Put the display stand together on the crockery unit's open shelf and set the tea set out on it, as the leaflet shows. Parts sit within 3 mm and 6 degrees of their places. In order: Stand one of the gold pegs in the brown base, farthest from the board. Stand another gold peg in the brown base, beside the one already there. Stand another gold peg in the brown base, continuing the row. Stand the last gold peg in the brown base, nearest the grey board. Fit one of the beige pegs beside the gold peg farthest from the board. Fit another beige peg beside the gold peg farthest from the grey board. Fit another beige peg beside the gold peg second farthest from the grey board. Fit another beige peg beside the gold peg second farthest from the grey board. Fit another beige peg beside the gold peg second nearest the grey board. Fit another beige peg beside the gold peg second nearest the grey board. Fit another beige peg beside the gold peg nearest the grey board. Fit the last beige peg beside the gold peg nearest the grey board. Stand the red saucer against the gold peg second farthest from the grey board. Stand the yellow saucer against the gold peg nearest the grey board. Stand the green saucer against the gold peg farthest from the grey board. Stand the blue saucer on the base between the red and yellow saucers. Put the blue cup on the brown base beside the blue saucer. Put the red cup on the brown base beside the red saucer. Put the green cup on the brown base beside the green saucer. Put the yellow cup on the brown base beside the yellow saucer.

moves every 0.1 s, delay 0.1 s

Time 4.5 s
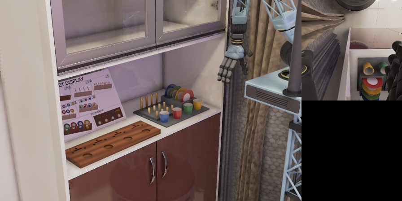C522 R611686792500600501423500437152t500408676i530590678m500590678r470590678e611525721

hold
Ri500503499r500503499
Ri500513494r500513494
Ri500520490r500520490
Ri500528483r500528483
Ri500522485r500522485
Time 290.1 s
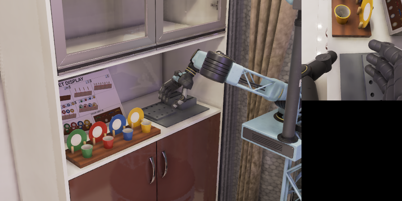C522 R525710760441575471441483579068t500454676i530545678m500545678r470545678e565633667

R554493507500499499500e502486512
R554492508e501486516
R554490509500499499500e500486520
R553489510500499498500e501484523
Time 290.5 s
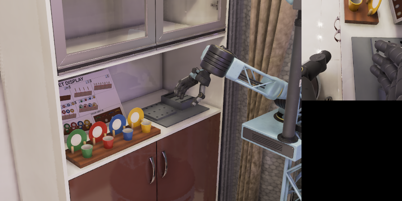C522 R548707763441575472441483579088t500443676i530555678m500554678r470555678e566627674

R553487512e501482527
R552486513e502481531
R552486513500498499500e504479535
R552486513e506478537
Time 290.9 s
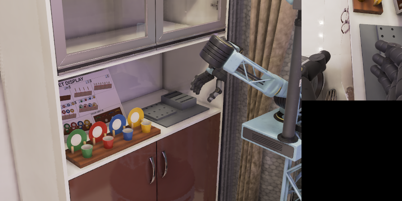C522 R570701768441576472440483578089t500443676i530555678m500555678r470555678e567619686

R552486514499499498500e508478539
R552486515499499498500e510477541
R552487516e513476542
R552488516500499498500e516476543
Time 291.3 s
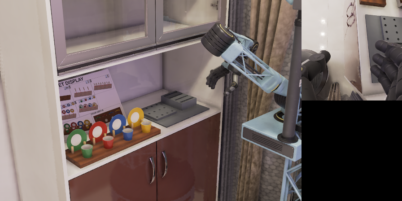C522 R595695774442576471439483578089t500443676i530555678m500555678r470555678e572609703

R553489516e519476543
R552490516e523476544
R550491515e525477541
R546492514e527478536
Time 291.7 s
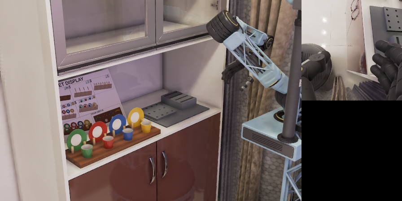C522 R614691780442577471439483577089t500443676i530555678m500555678r470555678e582598721

R538493511e532475524
R528495508e535474511
R516497504e523483502
hold
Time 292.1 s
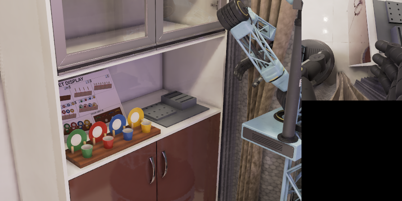C522 R628689784443577471439484577089t500443676i530555678m500555678r470555678e595589728

hold
hold
hold
hold
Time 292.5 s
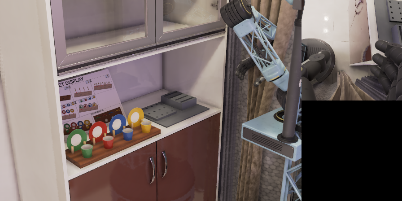C522 R628689784443577471438484577089t500443676i530555678m500555678r470555678e594589727

hold
hold
hold
hold
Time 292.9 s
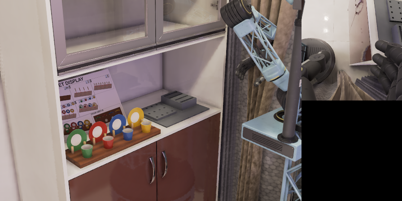C522 R628689784444577471438484577089t500443676i530555678m500555678r470555678e594589727

hold
hold
hold
hold
